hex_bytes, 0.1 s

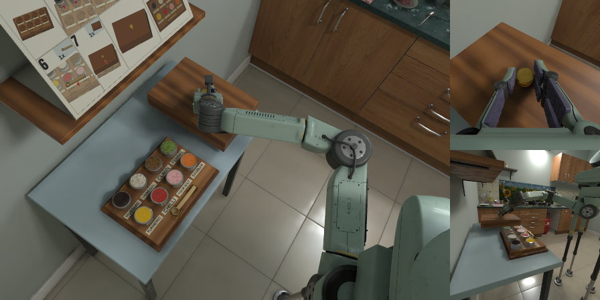R 51 896 721, -4 60 80, 100 0 5, 29. Base. Camera 1775, 11 86 49, 99 -13 0

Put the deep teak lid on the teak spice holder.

83F7E477386E8027B5DE7800800800
